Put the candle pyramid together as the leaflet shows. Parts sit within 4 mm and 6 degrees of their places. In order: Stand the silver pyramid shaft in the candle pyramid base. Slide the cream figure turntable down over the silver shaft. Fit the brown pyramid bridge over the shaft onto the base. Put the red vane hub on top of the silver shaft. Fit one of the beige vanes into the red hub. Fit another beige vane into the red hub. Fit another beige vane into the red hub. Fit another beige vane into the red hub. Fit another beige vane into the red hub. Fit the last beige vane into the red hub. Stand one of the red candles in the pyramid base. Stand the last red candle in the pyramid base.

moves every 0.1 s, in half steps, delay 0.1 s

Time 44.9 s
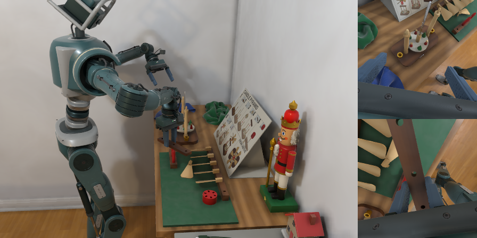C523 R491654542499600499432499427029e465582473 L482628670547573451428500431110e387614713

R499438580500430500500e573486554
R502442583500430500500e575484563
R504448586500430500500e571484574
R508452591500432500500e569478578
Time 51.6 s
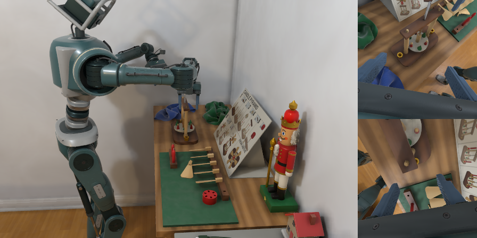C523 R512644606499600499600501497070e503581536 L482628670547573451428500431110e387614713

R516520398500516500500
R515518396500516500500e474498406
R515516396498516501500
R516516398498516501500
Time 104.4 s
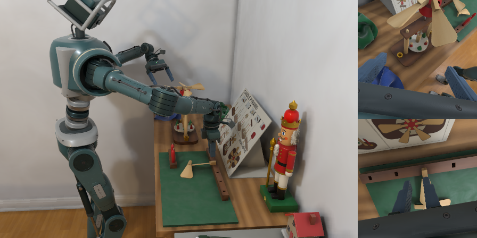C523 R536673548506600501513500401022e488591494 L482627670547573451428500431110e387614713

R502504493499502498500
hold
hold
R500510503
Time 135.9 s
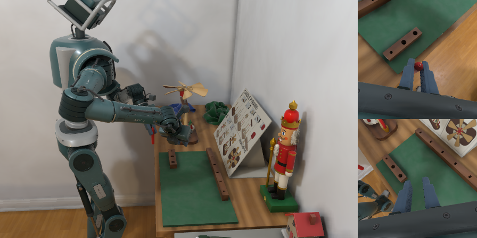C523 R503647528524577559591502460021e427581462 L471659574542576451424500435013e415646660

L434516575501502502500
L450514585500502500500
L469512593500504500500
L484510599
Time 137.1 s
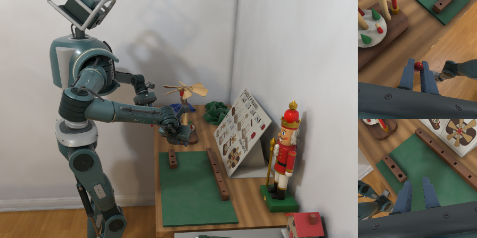C523 R503647528524577559591502460021e427581462 L469664635540577450421500439013e386626705

L573504570502502499500
L576502565
L580502559
L583502557
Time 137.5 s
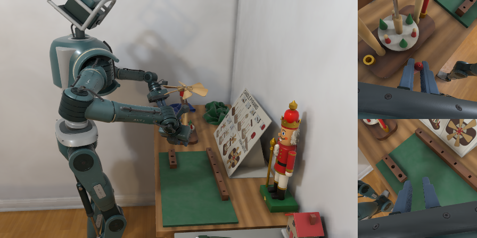C523 R503647528524577559591502460021e427581462 L486665650539577449420501439013e393623706

L583502554500502500500
L578502548
L563502537
L543502525
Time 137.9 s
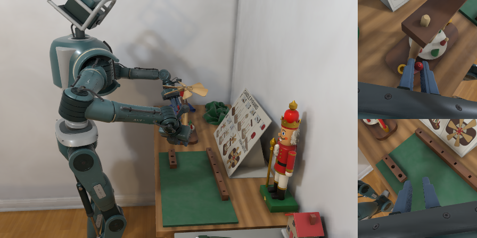C523 R503647528524577559591502460021e427581462 L503665661538576448420500441013e407622702

L523500513
L507500505
hold
hold
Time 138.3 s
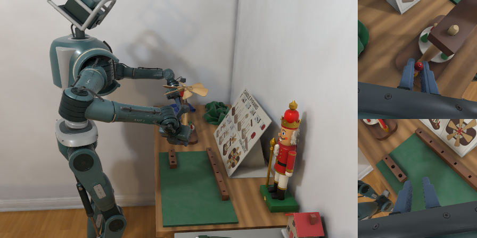C523 R503647528524577559591502460021e427581462 L508665664539577449420501440013e412622700

L500506500
L498512501500502500500
L498514501e500498500
L500510500
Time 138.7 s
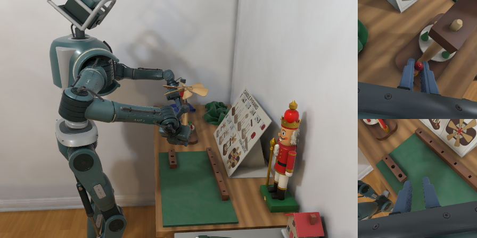C523 R503647528524577559591502460021e427581462 L507667664538577448419501441013e411622699

L500508500
L499512498
L500520500
L500526500
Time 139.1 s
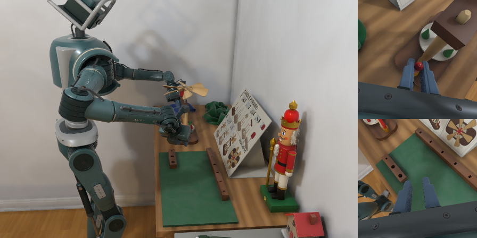C523 R503647528524577559591502460021e427581462 L507669664538577448419501441013e411622699

L500528500
L500524500
hold
L500516500
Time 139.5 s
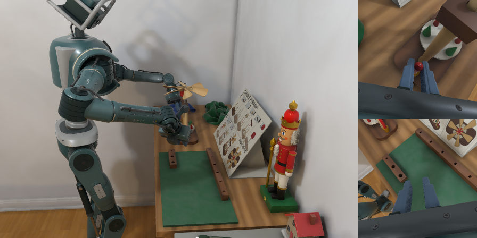C523 R503647528524577559591502460021e427581462 L507672664539576448419501441013e412623698

hold
hold
L500508500
L500502500500500500510
L500500500500500500508
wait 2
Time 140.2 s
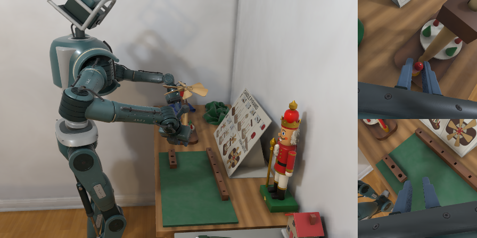C523 R503647528524577559591502460021e427581462 L507672664538576448419500441021e412623698

hold
hold
L493484511
L485468522
L478458530
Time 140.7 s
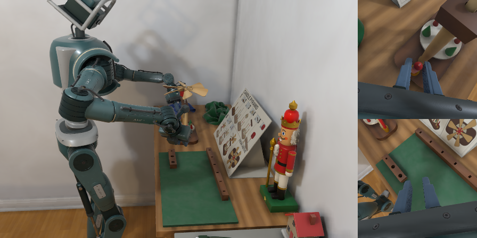C523 R503647528524577559591502460021e427581462 L507671665538576448419501441021e411623699

L473454537
L466462547
L461474554
L464486548
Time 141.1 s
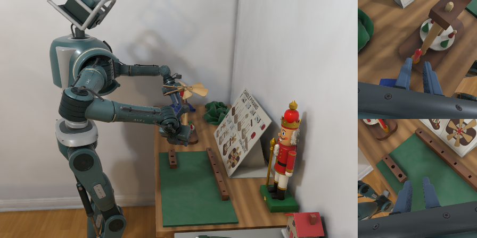C523 R503647528524577559591502460021e427581462 L501661673539576448419501441021e404619705

L474494535
L485498520
hold
hold
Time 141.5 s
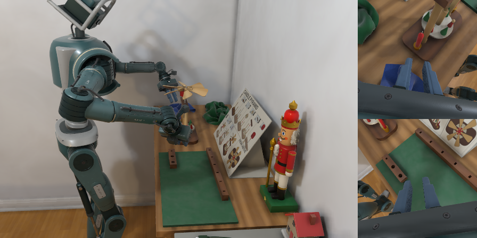C523 R503647528524577559591502460021e427581462 L495659681539576448419501441021e398617708

hold
hold
hold
hold
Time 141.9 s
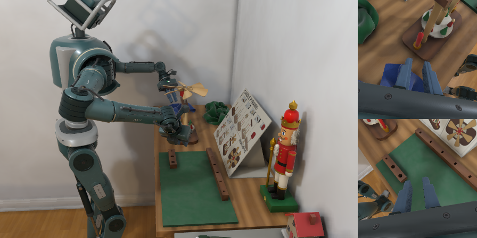C523 R503647528524577559591502460021e427581462 L495659681539576448419501441021e398617708

hold
hold
hold
hold
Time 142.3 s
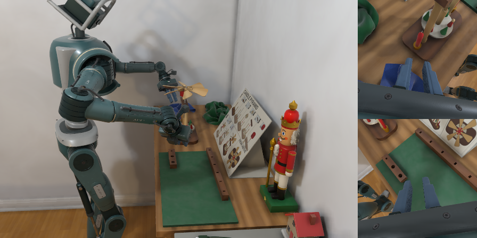C523 R503647528524577559591502460021e427581462 L495659681539576448419501441021e398617708

done
